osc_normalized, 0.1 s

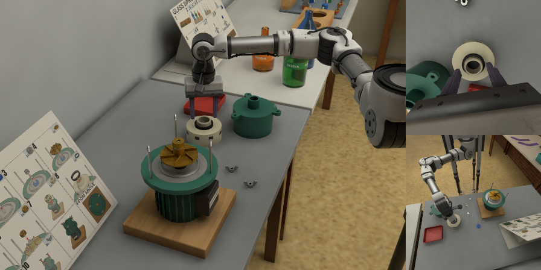R 768 -206 90, 0 1 -100, 88 48 0, 58. Base. Camera 296 899 845, 33 -75 -57, -92 -39 -1

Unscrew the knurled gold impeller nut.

[-0.001, -0.003, 0.097, 0.001, 0.002, -0.230, 0.16, 0.000, 0.000, 0.000]
